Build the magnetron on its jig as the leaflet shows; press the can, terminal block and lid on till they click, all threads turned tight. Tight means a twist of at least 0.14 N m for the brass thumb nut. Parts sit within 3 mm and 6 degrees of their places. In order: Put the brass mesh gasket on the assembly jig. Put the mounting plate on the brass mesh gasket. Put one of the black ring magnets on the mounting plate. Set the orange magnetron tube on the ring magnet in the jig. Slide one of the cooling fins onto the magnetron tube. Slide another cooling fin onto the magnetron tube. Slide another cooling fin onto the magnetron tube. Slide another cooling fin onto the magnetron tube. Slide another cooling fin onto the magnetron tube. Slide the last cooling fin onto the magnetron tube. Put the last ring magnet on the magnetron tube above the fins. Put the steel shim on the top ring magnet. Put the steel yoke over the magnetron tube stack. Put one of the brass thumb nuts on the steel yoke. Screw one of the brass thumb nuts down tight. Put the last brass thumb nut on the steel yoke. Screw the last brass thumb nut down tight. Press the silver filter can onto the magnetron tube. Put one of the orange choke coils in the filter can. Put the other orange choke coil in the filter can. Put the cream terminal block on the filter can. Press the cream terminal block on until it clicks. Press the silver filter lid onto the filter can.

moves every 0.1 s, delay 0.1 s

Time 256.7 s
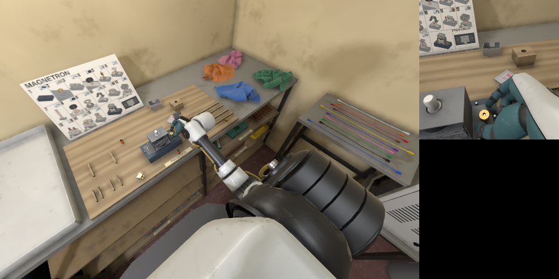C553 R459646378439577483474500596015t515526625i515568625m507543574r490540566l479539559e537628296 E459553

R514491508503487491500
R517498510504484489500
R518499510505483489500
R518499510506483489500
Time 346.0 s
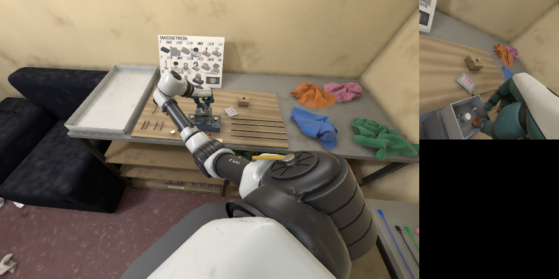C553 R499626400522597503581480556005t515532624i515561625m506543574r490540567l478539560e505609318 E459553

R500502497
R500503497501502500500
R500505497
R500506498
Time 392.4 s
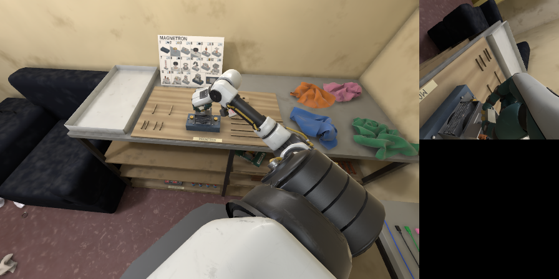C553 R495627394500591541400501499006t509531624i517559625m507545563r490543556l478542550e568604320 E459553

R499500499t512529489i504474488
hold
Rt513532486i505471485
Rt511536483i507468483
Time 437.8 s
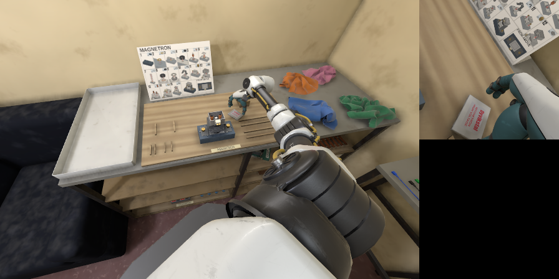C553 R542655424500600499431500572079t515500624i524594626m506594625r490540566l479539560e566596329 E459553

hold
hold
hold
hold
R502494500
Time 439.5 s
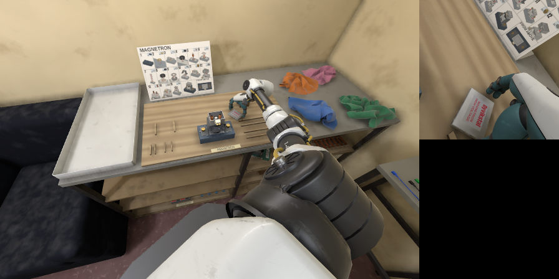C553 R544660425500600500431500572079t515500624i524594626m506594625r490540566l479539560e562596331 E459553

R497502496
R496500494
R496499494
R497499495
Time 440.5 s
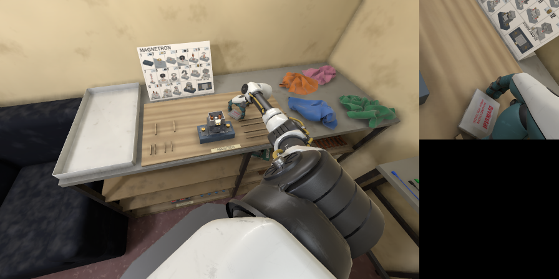C553 R542661424500600501431499572074t515503624i523591626m506593625r490540566l479539560e564598329 E459553

Rt500505500i500497500m500495500
Rt500505500i500497500m500495500
Rt500501500i500501500
Rm500495500
hold
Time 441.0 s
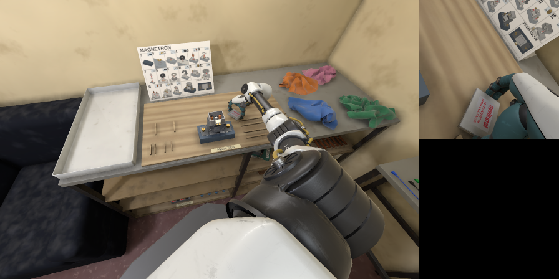C553 R542661424500600501431499572071t515505624i524591626m506591625r490540566l479539560e564598329 E459553

Rt500505500i500499500m500498500r500500499
Rt500511500i500496500m500496500r500500497l500500498
Rt500516500i500493500m500493500l501500497
Rm500492499r500500497
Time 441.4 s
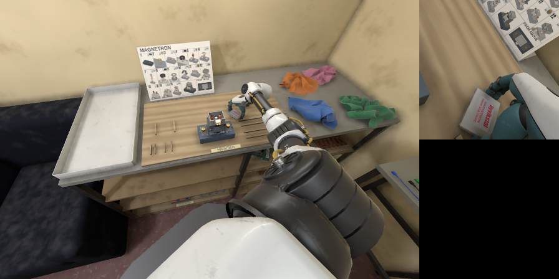C553 R542661424500600501431499572069t515507624i524590626m506591625r490540564l478539558e564598329 E459553

R499498498t501515499i499493500m500491499r500500497l501501497
R499496498r500500497
R499490498t501515499i499493500r500500497l501500498
R500482499r500500497l500500498
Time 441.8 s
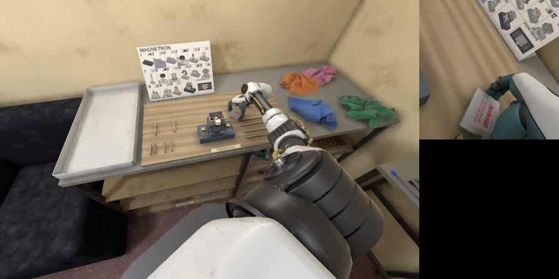C553 R542661423500600500431500572068t515507624i523590625m506590625r490540561l479540555e564598328 E459553

R500470498500499500500
R499457496r500501497l500500498
R494449492500495500500
R487450484500488500500t500516499i500492500m500491500l500501498
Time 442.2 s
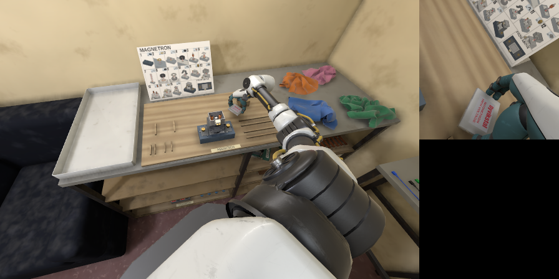C553 R541646423500600500429500570051t516518624i523584625m506584624r490540558l479540553e573592328 E459553

R482456478500483500500t500511499i500492500m500492500r500501499
R479465475500481500500t499499501i501496500m501497501r500500509l500499507
R486480483500487500500t499499501i501495500m501496501
Rt499499501i501495500m500496501
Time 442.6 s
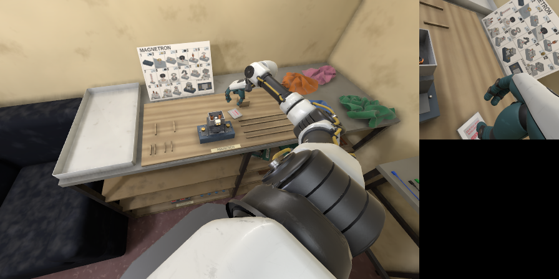C553 R534633415500600501415500553040t515523624i524578625m507578625r490540564l478539557e580584327 E459553

R499498498t500502500i500495500m500495500
Rt500503500i500495500m500495500
Rt500504500i500495500m500495500
Ri500495500m500495500
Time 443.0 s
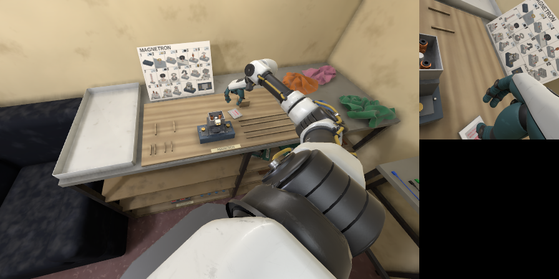C553 R534633415500600501415500552031t515526624i524572625m506572625r490540566l478539559e580584327 E459553

Rt500504500i500495500m500495500
Rt500504500i500495500m500495500
Rt500504500i500495500m500495500
Rt500504500i500495500m500495500
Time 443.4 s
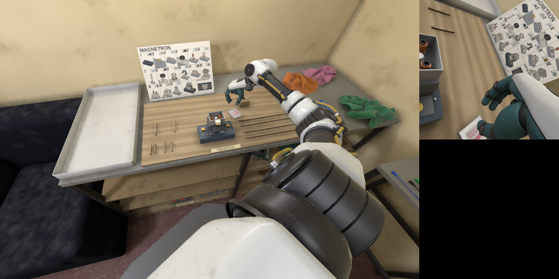C553 R534633415500600501415500552021t515530624i524566626m506566626r490540566l478539559e580584327 E459553

Rt500504500i500494500m500495500
Rt500504500i500494500m500495500
Rt500504500i500494500m500494500
Rt500504500i500494500m500494500
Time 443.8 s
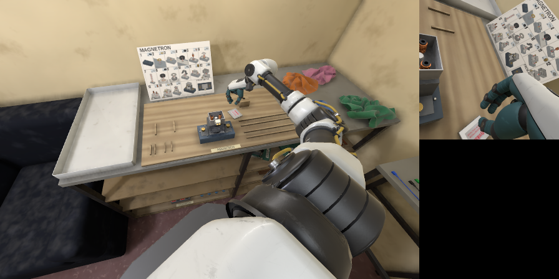C553 R534633415500600501415500552009t515535624i524559626m506560626r490540566l478539559e580584327 E459553

Rt500504500i500494500m500494500
Rt500504500i500494500m500494500
Rt500496500i500501500m500505500
Rt500482500i500520500m500519500
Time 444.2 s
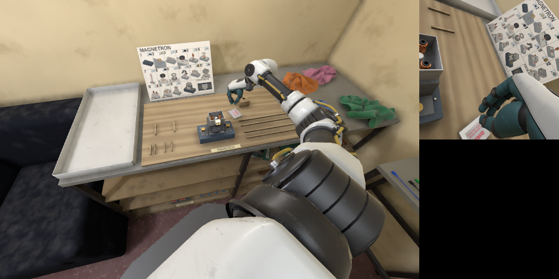C553 R534633415500600501415500552000t515538625i524553626m506554626r490540566l478539559e580584327 E459553

Rt500470500i501527500m500528500
Rt500464499i499534500m500533500
Rt500474499i499527499m500526499
Rm500516499
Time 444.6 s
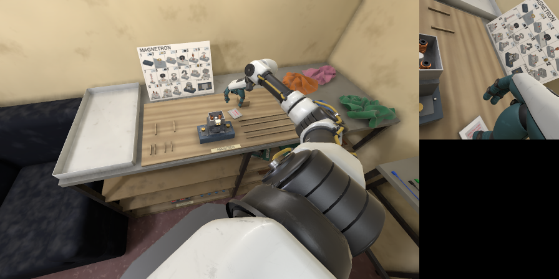C553 R534633415500600501415500552072t515503625i524588626m507590626r490540566l478539559e580584327 E459553

Ri500508499
hold
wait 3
R499494498
R499490498
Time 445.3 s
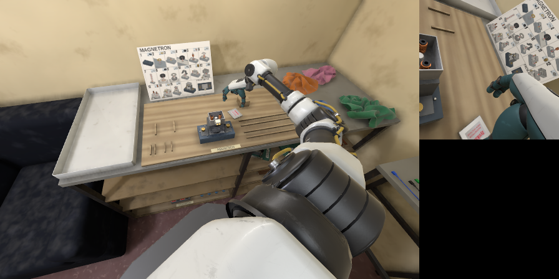C553 R534633415500600501415500552084t515498624i524596625m507596625r490540566l478539559e581584327 E459553

R500488499
R500490499
R499493499
hold
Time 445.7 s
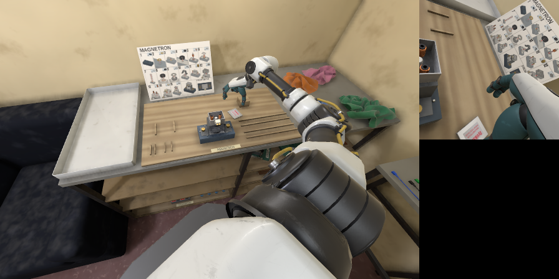C553 R534629415500600501415500552084t515498624i524596625m507596625r490540566l478539559e581582328 E459553

hold
hold
R502505501500504500500t500502500i500498500m500498500
R504512504500508500500
R505520507500513500500i500498500
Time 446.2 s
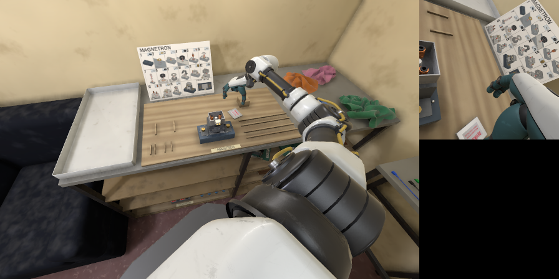C553 R535630415500600501416500555082t515498624i524595625m507595625r490540566l478539559e581583327 E459553

R506524510500516500500
R507528512500518500500
R507528512500518500500
R507528511500517500500
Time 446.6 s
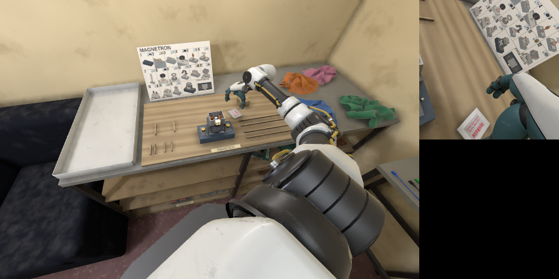C553 R537641420500600500430500572080t515500624i524594625m507594625r490540566l478539559e576591326 E459553

R507526511501516499500
R506522509501514499500
R504519506500512500500
R502516503500507500500
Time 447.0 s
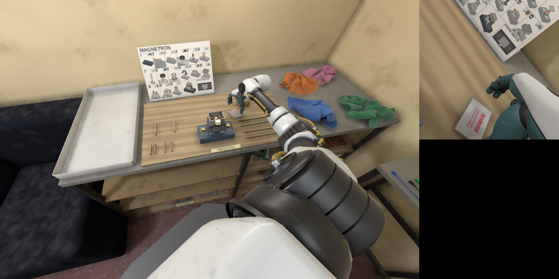C553 R540651424500600500447500585080t515500624i524594625m507594625r490540566l478539559e569598326 E459553

R501513501
R500507499501501499500
hold
hold
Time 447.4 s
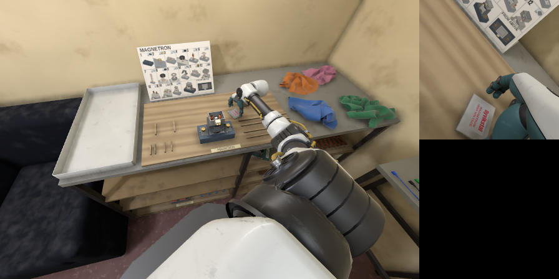C553 R541656425500600500451500587080t515500624i524594625m507594625r490540566l478539559e566600325 E459553

R499498499
R499498499
hold
R499501499
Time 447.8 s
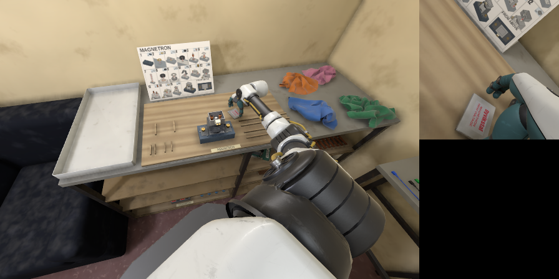C553 R541656425500600500451500587080t515500624i524594625m507594625r490540566l478539559e566600326 E459553

R499508499500500501500
R499512499
R500511499
R500506499
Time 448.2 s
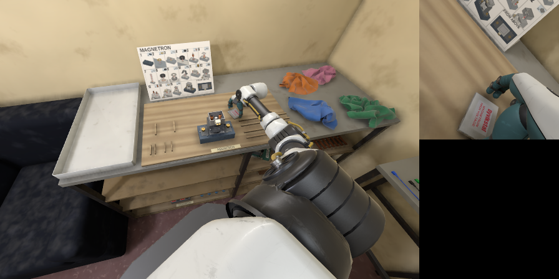C553 R541660425499600500451500587080t515500624i524594625m507594625r490540566l478539559e564601326 E459553

R499502498
hold
hold
hold
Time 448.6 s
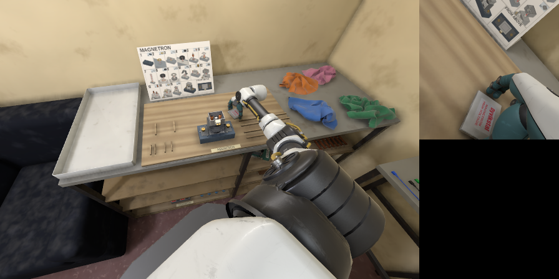C553 R541662426499600500451499587080t515500624i524594625m506594625r490540566l478539559e563601326 E459553

Rt500507500i500495500m500495500
hold
Rt500507500i500495500m500495500
Rt500507500i500495500m500494500
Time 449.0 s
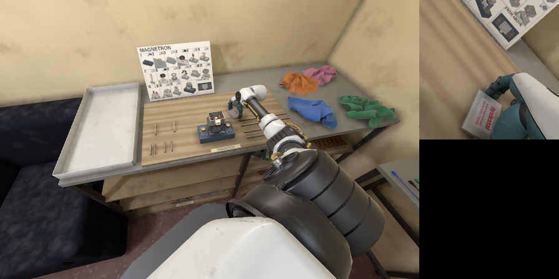C553 R541662426499600500451499587072t515504624i524590625m506592625r490540566l478539559e563601326 E459553

Rt500502500i500499500
Rm500495500
Rm500495500
Rm500499500
Rt500508500i500496500m500497500r500500499
Rt500514500i500494500m500495500r500500497l501501498
Rt501518500i499491500m500492500
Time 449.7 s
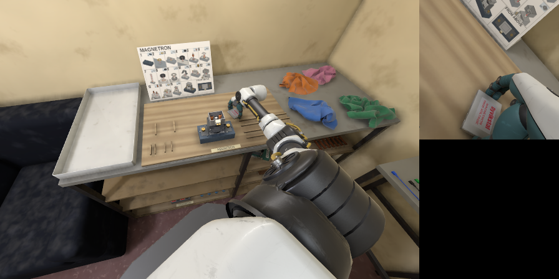C553 R540662426499600500451499587069t515506624i524589625m506590625r490541565l478539559e563601326 E459553

R500496499r500500497l501501497
R500493499m500491500r500500497
R499487499i499491500r500500497l500500498
R498480497500499500500r500500497l500500498
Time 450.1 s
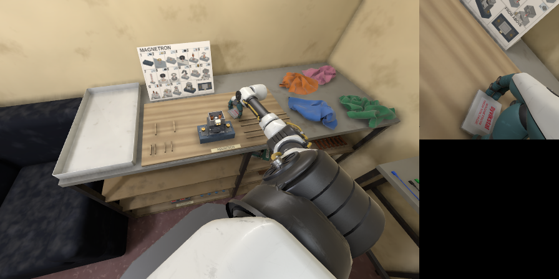C553 R540659425499600500451500587060t515512624i523586625m506586625r490541562l479540556e564601326 E459553

R495473491500494500500t500515498i500491500m500493499r500500497l500500498
R491467486500487500500l500501498
R486465480500482500500r500501497l500501498
R483464478500480500500t502516498l500501498
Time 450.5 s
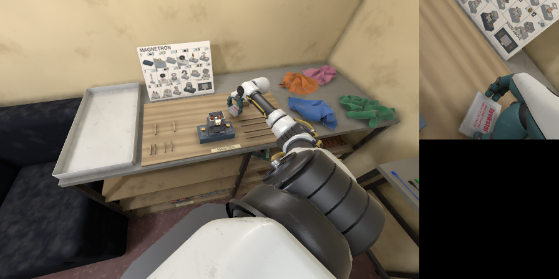C553 R537649421500600500439500579059t514511624i524585625m506586625r490541559l479541553e573596325 E459553

R483464477500479500500
R482464477500479500500r499501498l500501498
R483464477500479500500
R483464477499479501500
